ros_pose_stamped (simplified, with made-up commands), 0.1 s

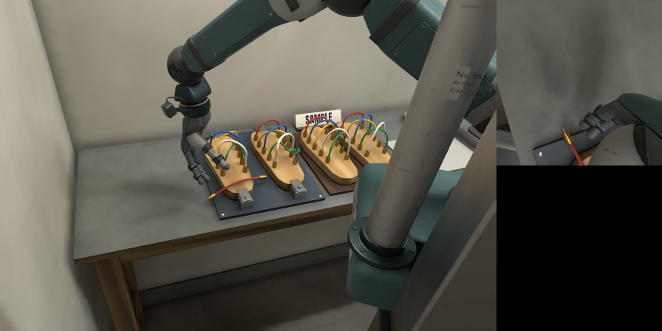R 169 498 90, -31 -68 -66, 32 58 -75, 96, tips 15 -12 123, 21 105 124, 4 104 126. Base. Camera -436 279 612, 77 18 -61, 27 -96 6
pose: {position: {x: 0.1685, y: 0.4978, z: 0.0900}, orientation: {x: -0.215, y: -0.886, z: 0.404, w: 0.075}}
gripper: {position: 0.0960}
thumb: {thumb_x: 0.0151, thumb_y: -0.0118, thumb_z: 0.1231}
index: {index_x: 0.0210, index_y: 0.1051, index_z: 0.1239}
middle: {middle_x: 0.0039, middle_y: 0.1039, middle_z: 0.1256}
base: {forward: 0.0000, left: 0.0000, turn_left: 0.000}

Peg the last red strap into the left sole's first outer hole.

pose: {position: {x: 0.1688, y: 0.4977, z: 0.0897}, orientation: {x: -0.220, y: -0.888, z: 0.397, w: 0.076}}
gripper: {position: 0.0944}
thumb: {thumb_x: 0.0152, thumb_y: -0.0041, thumb_z: 0.1241}
index: {index_x: 0.0209, index_y: 0.0965, index_z: 0.1254}
middle: {middle_x: 0.0044, middle_y: 0.0980, middle_z: 0.1256}
